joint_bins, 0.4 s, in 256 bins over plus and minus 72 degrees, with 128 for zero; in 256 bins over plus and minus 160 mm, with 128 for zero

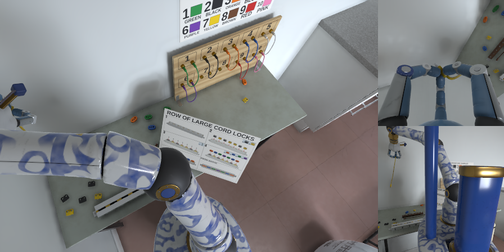R joints -14 34 73 62 -72 84 -111, 517 401 571, 68 13 -72, -73 1 -69, 7, tips 0 -10 131, 12 6 132, -10 5 132. Torso joints 587. Base. Camera 168 77 1016, 38 -16 -91, -31 -95 4

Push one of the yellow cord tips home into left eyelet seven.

127 128 128 127 128 128 128 0 128 128 128 128 128 128 128 128 128 128 100 65 128
